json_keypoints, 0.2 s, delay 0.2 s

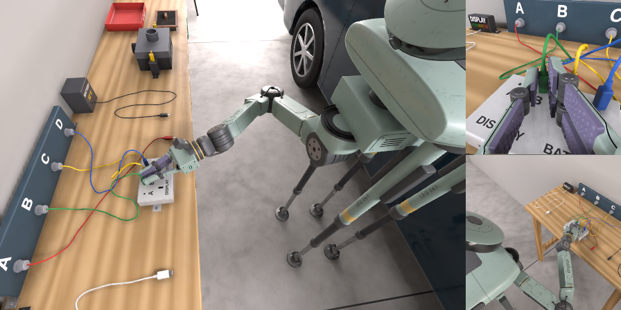R 775 8 940, 91 37 -17, 37 -93 1, 11. Base. Camera 602 373 1532, -12 -57 -81, -99 14 4
{"arm": {"points": [665.0, -36.0, 960.9, 769.1, 22.2, 940.3, 780.5, -6.2, 940.5]}, "base": [0.0, 0.0, 0.000]}

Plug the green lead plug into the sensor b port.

{"arm": {"points": [665.1, -35.8, 962.1, 766.4, 29.1, 941.3, 783.3, -13.2, 941.5]}}
